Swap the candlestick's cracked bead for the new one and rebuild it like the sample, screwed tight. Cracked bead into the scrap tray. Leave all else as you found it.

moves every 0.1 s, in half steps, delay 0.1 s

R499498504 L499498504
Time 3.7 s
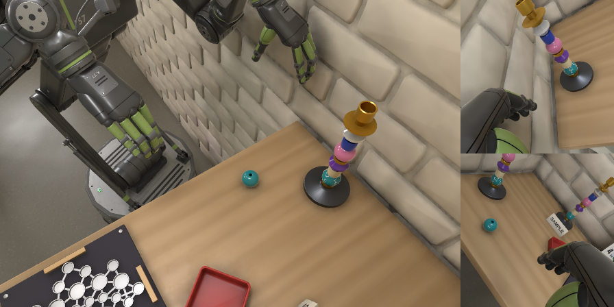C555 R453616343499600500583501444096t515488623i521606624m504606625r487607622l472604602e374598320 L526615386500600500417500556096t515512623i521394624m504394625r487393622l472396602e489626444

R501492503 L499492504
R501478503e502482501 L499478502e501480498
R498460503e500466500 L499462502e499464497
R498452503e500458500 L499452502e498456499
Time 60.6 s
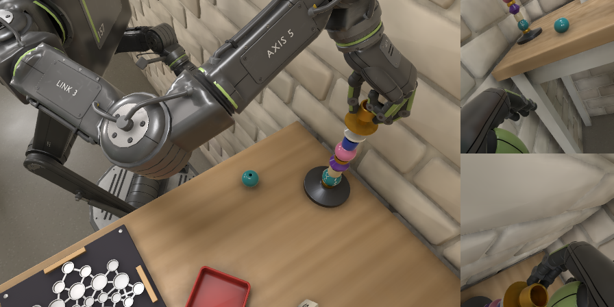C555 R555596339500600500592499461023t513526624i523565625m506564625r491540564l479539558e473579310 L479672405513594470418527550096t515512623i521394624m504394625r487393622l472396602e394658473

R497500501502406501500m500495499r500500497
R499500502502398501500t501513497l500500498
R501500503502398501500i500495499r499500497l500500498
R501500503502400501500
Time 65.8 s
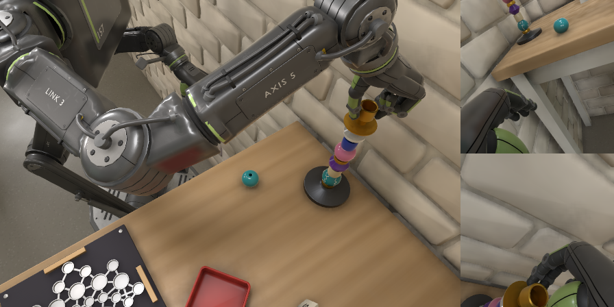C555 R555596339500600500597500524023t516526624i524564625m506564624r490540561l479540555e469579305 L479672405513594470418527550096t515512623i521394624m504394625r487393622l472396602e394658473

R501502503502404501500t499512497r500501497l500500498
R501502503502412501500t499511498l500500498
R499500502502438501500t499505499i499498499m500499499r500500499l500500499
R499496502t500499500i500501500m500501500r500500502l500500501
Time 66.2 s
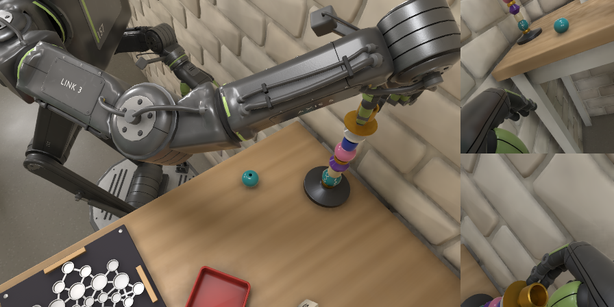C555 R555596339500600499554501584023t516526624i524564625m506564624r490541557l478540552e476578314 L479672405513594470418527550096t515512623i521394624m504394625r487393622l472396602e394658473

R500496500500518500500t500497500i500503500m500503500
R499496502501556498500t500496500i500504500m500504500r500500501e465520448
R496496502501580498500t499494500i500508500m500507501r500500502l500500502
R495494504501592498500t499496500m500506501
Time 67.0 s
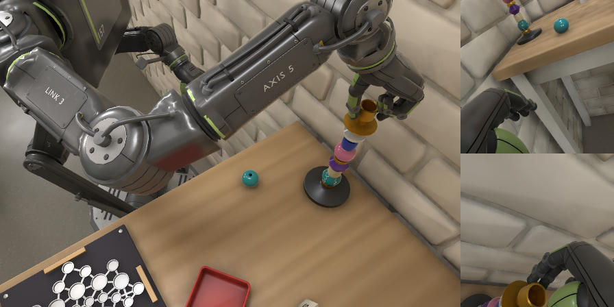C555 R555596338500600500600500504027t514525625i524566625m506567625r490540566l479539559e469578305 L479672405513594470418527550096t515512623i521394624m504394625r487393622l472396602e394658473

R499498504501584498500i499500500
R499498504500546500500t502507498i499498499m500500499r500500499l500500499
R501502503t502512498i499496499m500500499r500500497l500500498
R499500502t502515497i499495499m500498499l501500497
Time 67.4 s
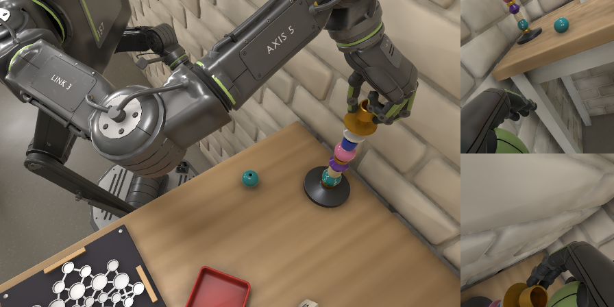C555 R555596339500600500591500458025t514524625i523564625m506565625r490540566l479539559e472575309 L479672405513594470418527551096t515512623i521394624m504394625r487393622l472396602e394657473

R499500502500500500500m500497499r500500497
Rt502512497i499494498r500500497l501501497
Rm500496498r500500497
Rr500500497l500500498
R499500502501484503500i500495499m500497499r500500497l500500498
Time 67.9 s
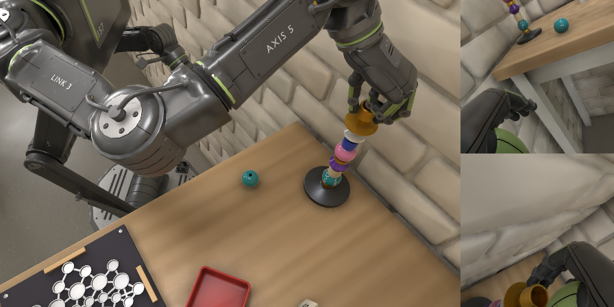C555 R555596339501600500591499457023t513526625i523563625m506564624r490540561l479540555e472575310 L479672405513594470418527550096t515512623i521394624m504394625r487393622l472396602e394657473

R499502502501446503500
R499502502502414501500t502513497r500501498l500501498
R499500502502400501500
R499500502502398501500
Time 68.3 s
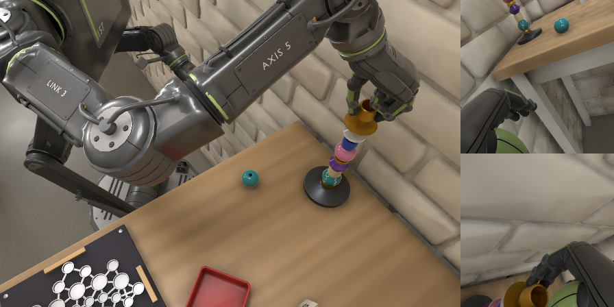C555 R555596339500600499598500482023t514526624i524563625m506564624r490540559l479540553e469577306 L479672405513594470418527550096t515512623i521394624m504394625r487393622l472396602e394657473

R501502503502398501500r499501499l500501499
R502502501502400501500
R502502501502406501500
R501502503502416501500t499510498m500498500r500501499
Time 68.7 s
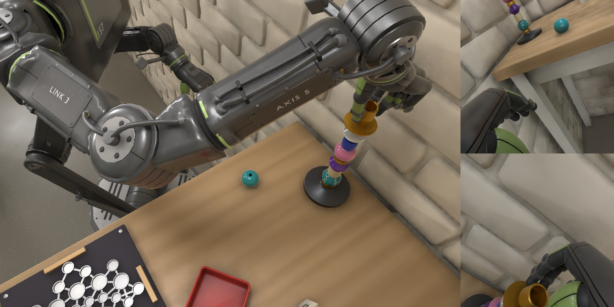C555 R555596339500600499579501561023t516526624i524564625m506564624r490541557l478541552e472579309 L479672405513594470418527550096t515512623i521394624m504394625r487393622l472396602e394657473

R499498502503446499500t499503500i499498500m500499500
R499496502503482499500t500499500i500501500m500501500r500499500
R499496502500524500500t500497500i500503500m500503500r500499501
R499496502498560499500t499495500i500505500m500505500e462518448
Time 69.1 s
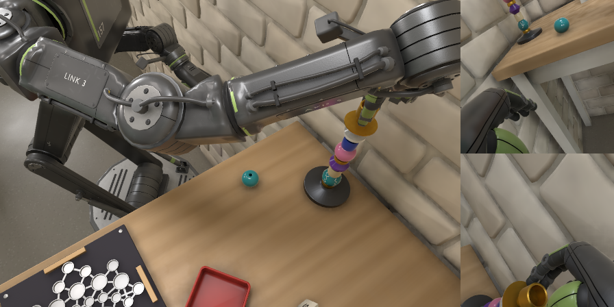C555 R555596338500600500551500586025t516525625i524565626m507564625r490542557l478541551e478576317 L479672405513594470418527550096t515512623i521394624m504394625r487393622l472396602e394657473

R497496501498580499500t499494499i500509499m500508500r500500503l500499501
R495496504500590500500t499497500i500507500r500499504l500498506
R496494507501598498500t500508500i499494500m500496501r500499508l501498508
R498496506501600498500t500512500i499489500m500490501
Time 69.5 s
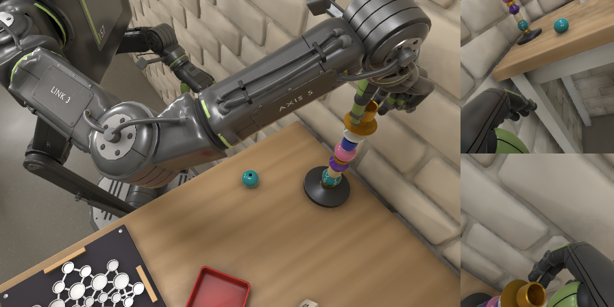C555 R555596338500600499588501548039t515519624i524573625m507572624r490540560l478540553e470579307 L479672405513594470418527550096t515512623i521394624m504394625r487393622l472396602e394658473

R499498504499600497500t500506499i499498499m500499500e503478507
R501498506499600497500t501509498i500499499m500499499r500501499l500501499 Le500498500
R501498503501582498500t502513497i500498499m500499498r500500497l500500497
R501498506500542500500r500500497l501500497
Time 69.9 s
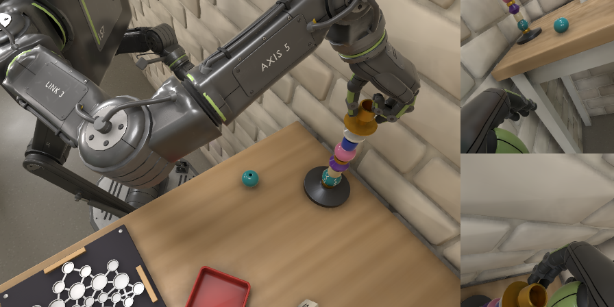C555 R555596338500600500597500475027t514525624i523567625m507567625r490540565l479539559e470575307 L479672405513594470418527551096t515512623i521394624m504394625r487393622l472396602e394659472

R501502503499494502500i499494499m499497499r500500497l501500497
R499502502501444503500t503510498r500500497
R499504502501410503500r500500497l500500498
R499502502501400503500r500500497l500500498
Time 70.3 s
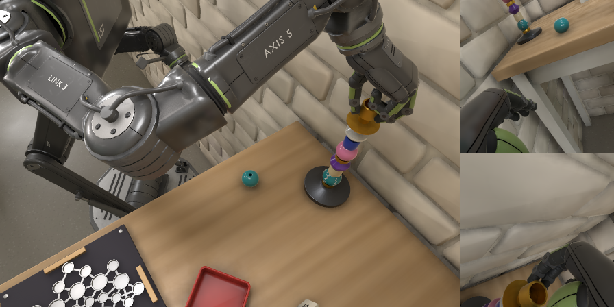C555 R555596339500600500597500475023t514528624i523567625m506565624r490540561l479539555e470575307 L479672405513594470418527550096t515512623i521394624m504394625r487393622l472396602e394658473

R499502504502398501500t502511497l500501498
R501502506503398502500m501499500r500501498l500501498
R503502507503400502500
R501502506503406499500
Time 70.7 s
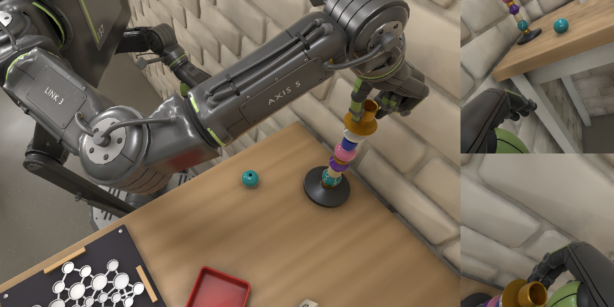C555 R555596338500600499588501547023t514528624i523566625m506564624r490540558l479540553e470579306 L479672405513594470418527550096t515512623i521394624m504394625r487393622l472396602e394658473

R498502506503416499500t501508498i500496499r500501499l500501499
R498498506502448501500t500503500i500499500m499500500r499500500l500501500
R498496506502480501500t500499500i500501500m500501500r500500501l500500501
Rt500497500i500503500m500503500r500499501l500499501
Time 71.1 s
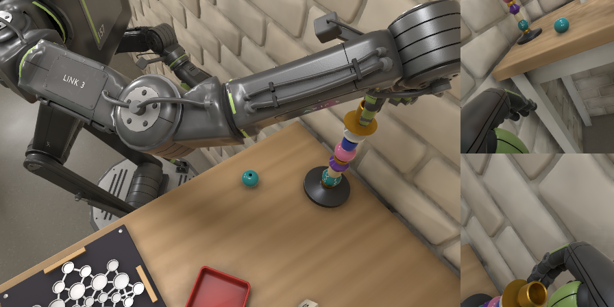C555 R555596338500600499550501586023t515527624i524567625m506564624r490541557l478541552e478575317 L479672405513594470418527550096t515512623i521394624m504394625r487393622l472396602e394658473

Rt500496500i500505500m500506500
R498496503t500494500i500506500m500507501r500500502l500500502
Ri500504500m500506501r500500502l500500502
Rt500497500r500501505l501498503
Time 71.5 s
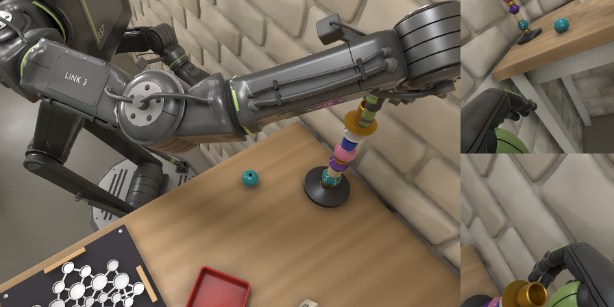C555 R555596338500600500549500587034t515522624i524572625m506570624r490540559l478540553e478575318 L479672405513594470418527550096t515512623i521394624m504394625r487393622l472396602e394658473

R498496503500506500500r500500504l501498503
R496494502500532500500r500500504l501499503
R493492503498562499500e458518441
R492492502498580499500m500501500r500500502l500500502e454510440
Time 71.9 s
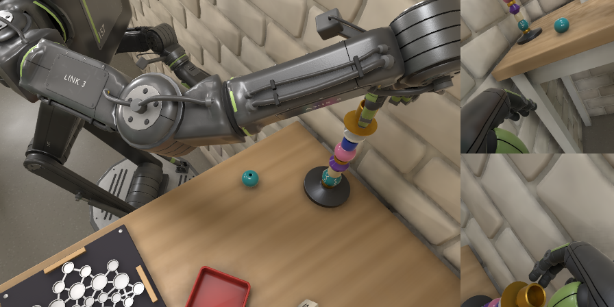C555 R555596339500600500553500585039t514520624i524573625m506573625r490540563l479538557e476576315 L479672405513594470418527550096t515512623i521394624m504394625r487393622l472396602e394658473

R493494503500590500500e464498457
R497494505500598500500
R500496507499600497500l500501501
R501498506499600497500t501511500i500490500m500490500
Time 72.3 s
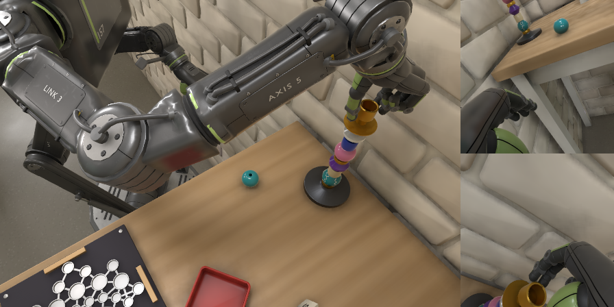C555 R554595338499600500595501530040t514519624i524574625m506574625r490540566l479538559e468576305 L479672405513594470418527551096t515512623i521394624m504394625r487393622l472396602e394658473

R499498502500600500500t501512500i500489500m500489500
R499498502498582499500t500503500i500499500m500499500
R498500503498542499500t501505498i500500499m500501499r500500499l500500498
R498500503500512500500t502510497i499498499m500498499r500500497l501500497
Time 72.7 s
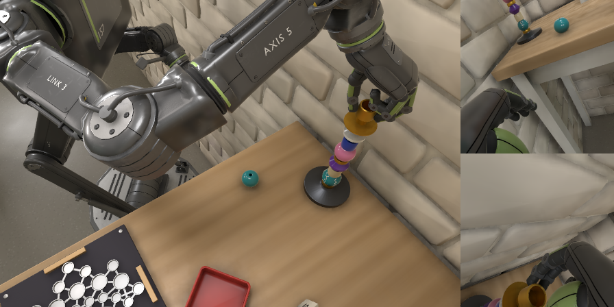C555 R554595339500600500593500462026t514525625i524566626m506567625r490540566l479539560e471573309 L479672405513594470418527550096t515512623i521394624m504394625r487393622l472396602e394658473

Rt501511497i499496499m500496499
R499494502500480500500t501510498i499496499m500496499r500500497l501501497
R499494502502442501500t501510498i500496499r500500497
R499492502502412501500l500500498e474512471
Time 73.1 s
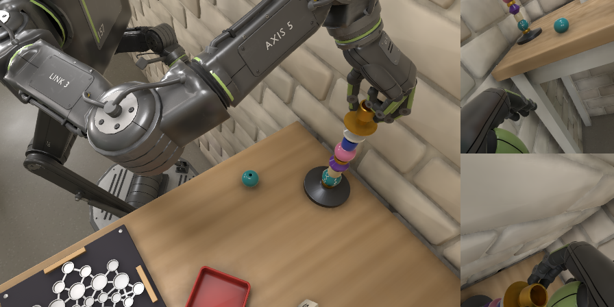C555 R554596339500600500591500459024t515527624i523566625m506567625r490540563l479539557e471574309 L479672405513594470418527551096t515512623i521394624m504394625r487393622l472396602e394658473

R499490502502402501500t501511498m500496499r500500497l500500498e482510481
R498490503502400501500l500500498
R498492503503398499500t500511497r500501497l500501498
R499492504503400499500
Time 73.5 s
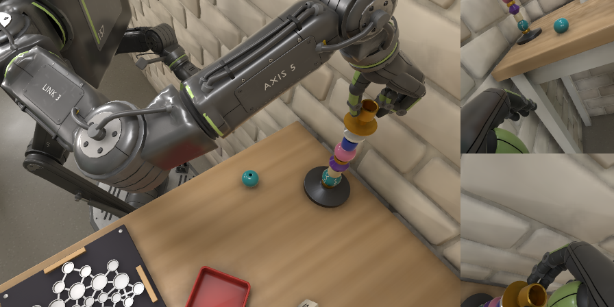C555 R554595339499600500595501530024t516528624i524566625m506567625r491540559l479540554e468576305 L479672405513594470418527550096t515512623i521394624m504394625r487393622l472396602e394658472

R499492504503408499500t499510497i499495499l500501498
R498492506503420499500r499501499
R497492505501450498500
R497490505
